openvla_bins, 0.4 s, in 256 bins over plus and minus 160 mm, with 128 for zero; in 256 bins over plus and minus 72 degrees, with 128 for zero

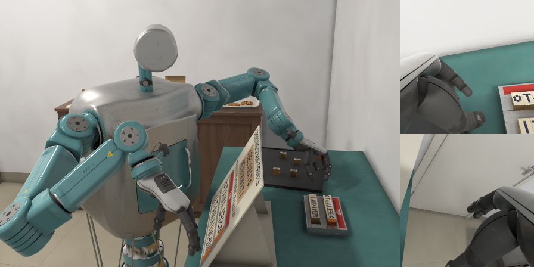R -52 213 847, 3 95 32, 71 21 -68, 96, tips 15 -12 123, 21 106 124, 4 106 125. L 395 145 1344, 11 99 -12, -98 8 -18, 18, tips 15 -24 124, 15 -70 125, 7 -44 74. Base. Camera 650, -3 -95 -32

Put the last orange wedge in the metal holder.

128 128 128 128 128 128 255 128 128 128 128 128 128 128 128 128 148 108 185 139 97 122 45 128 128 128 128 128 128 128 128 128 128 128 128
